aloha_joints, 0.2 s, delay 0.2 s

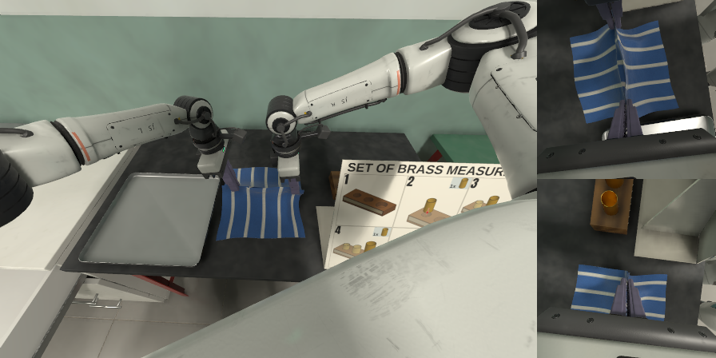R joints 101 37 -122 103 -87 76 -2, 425 -232 75, -9 -19 -98, -90 43 0, 3. L joints 88 -1 -107 58 -72 69 119, 506 -66 73, -9 -18 -98, -90 43 0, 3. Torso joints 396. Base. Camera 140 -28 558, 57 -23 -79, -38 -93 0
[1.541, -0.019, -1.874, 1.010, -1.250, 1.199, 2.079, 0.02, 1.761, 0.644, -2.121, 1.789, -1.515, 1.325, -0.032, 0.03, 0.396, 0.000, 0.000, 0.000]

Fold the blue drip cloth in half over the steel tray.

[1.671, -0.093, -1.895, 1.039, -1.269, 1.310, 2.196, 0.00, 1.853, 0.826, -2.055, 1.919, -1.484, 1.299, -0.081, 0.02, 0.396, 0.000, 0.000, 0.000]
